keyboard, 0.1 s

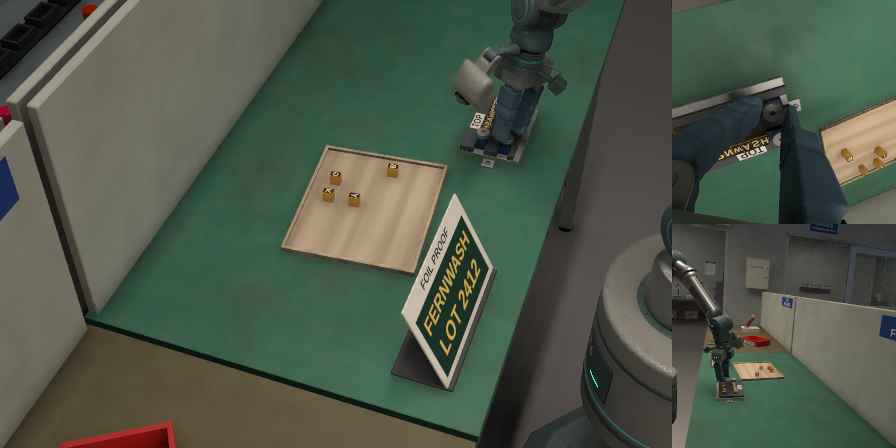R 272 1169 1409, -18 97 -15, -76 -23 -60, 27. Base. Camera 1225, -2 70 71, 100 3 0

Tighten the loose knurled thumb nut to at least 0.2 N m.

> d2 s1 q12
